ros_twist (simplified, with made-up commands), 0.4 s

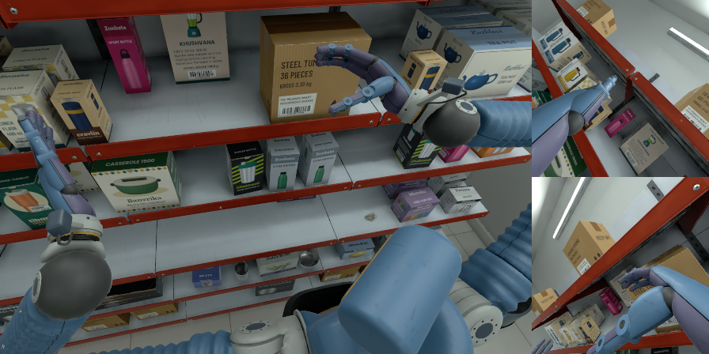R 365 58 889, 13 99 -1, 96 -12 25, 116, tips 15 -27 139, 23 111 142, 6 111 142, -11 112 137. L 321 453 857, 81 -56 19, -55 -83 -10, 32, tips 62 -120 84, 27 -161 111, 4 -173 117, -18 -163 112. Camera -85 280 1182, 62 -15 -77, -20 -98 3

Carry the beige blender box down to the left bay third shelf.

right_twist: {linear: {x: -0.008, y: 0.199, z: -0.020}, angular: {x: -0.11, y: 0.39, z: 0.18}}
right_gripper: {position: 0.116}
right_thumb: {thumb_x: 0.000, thumb_y: 0.000, thumb_z: 0.000}
right_index: {index_x: 0.000, index_y: 0.000, index_z: 0.000}
right_middle: {middle_x: 0.000, middle_y: 0.000, middle_z: 0.000}
right_ring: {ring_x: 0.000, ring_y: 0.000, ring_z: 0.000}
left_twist: {linear: {x: 0.160, y: -0.057, z: -0.118}, angular: {x: -0.18, y: -0.24, z: -0.56}}
left_gripper: {position: 0.032}
left_thumb: {thumb_x: 0.000, thumb_y: 0.000, thumb_z: 0.000}
left_index: {index_x: 0.000, index_y: 0.000, index_z: 0.000}
left_middle: {middle_x: 0.000, middle_y: 0.000, middle_z: 0.000}
left_ring: {ring_x: 0.000, ring_y: 0.000, ring_z: 0.000}
